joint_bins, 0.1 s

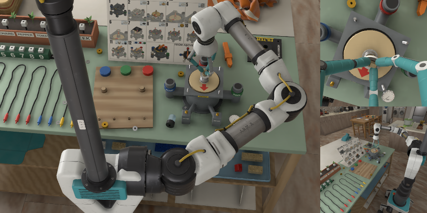R joints 100 59 -83 94 -95 97 -46, 577 -308 176, 14 -7 -99, -17 -98 4, 8, tips 0 -13 198, 9 5 197, -8 4 197. Torso joints 294. Base. Camera -456 -204 1411, 57 4 -82, 4 -100 -2

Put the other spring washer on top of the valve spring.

128 128 128 129 127 128 129 0 128 128 128 128 128 128 128 128 128 128 128 128 128
